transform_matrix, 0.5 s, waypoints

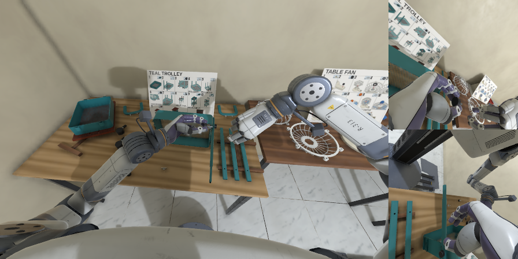R 432 -127 256, 43 25 -87, -67 73 -12, 34, tips 15 22 124, 23 71 125, 6 71 125, -10 40 66, -21 39 60. L 440 0 279, 8 -99 -12, -99 -10 14, 14, tips 16 -30 124, 24 -59 125, 7 -60 126, -10 -43 56, -22 -42 51. Base. Head 5 49. Camera 128 6 619, 65 5 -76, 8 -100 0
right matrix: -0.602 -0.671 0.433 0.432 -0.635 0.731 0.249 -0.127 -0.484 -0.125 -0.866 0.256; gripper: 0.034; thumb: 0.015 0.022 0.124; index: 0.023 0.071 0.125; middle: 0.006 0.071 0.125; ring: -0.010 0.040 0.066; little: -0.021 0.039 0.060
left matrix: 0.145 -0.986 0.079 0.440 -0.105 -0.095 -0.990 0.000 0.984 0.135 -0.117 0.279; gripper: 0.014; thumb: 0.016 -0.030 0.124; index: 0.024 -0.059 0.125; middle: 0.007 -0.060 0.126; ring: -0.010 -0.043 0.056; little: -0.022 -0.042 0.051
base: 0.000 0.000 0.000
head: 0.082 0.859

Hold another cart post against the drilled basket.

right matrix: -0.921 -0.374 0.110 0.462 -0.372 0.927 0.043 -0.128 -0.118 -0.001 -0.993 0.201; gripper: 0.033; thumb: 0.015 0.023 0.124; little: -0.021 0.039 0.059
left matrix: 0.145 -0.986 0.079 0.440 -0.105 -0.095 -0.990 -0.001 0.984 0.135 -0.117 0.279; gripper: 0.000; thumb: 0.017 -0.040 0.121; index: 0.023 -0.055 0.124; middle: 0.006 -0.054 0.123; ring: -0.010 -0.042 0.056; little: -0.021 -0.041 0.051
head: 0.083 0.859
